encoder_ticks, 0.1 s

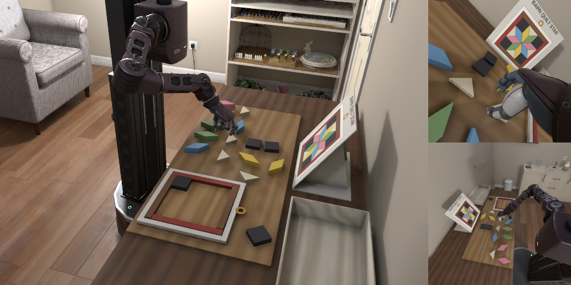R joints 73 69 -98 130 35 -58 67, 425 -200 96, -2 -1 -100, 98 19 -2, 42, tips 13 12 104, 20 67 105, 5 67 105, -8 34 56, -18 33 51. Torso joints 645. Base. Camera 920 -1322 824, -36 76 -54, 89 45 3
2873,2830,933,3522,2446,1392,2809,42,13,12,104,20,67,105,5,67,105,-8,34,56,-18,33,51,645,0,0,2048

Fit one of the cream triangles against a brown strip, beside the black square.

2854,2723,928,3520,2386,1321,2901,42,13,12,104,20,66,105,5,66,105,-8,34,56,-18,33,51,644,0,0,2048
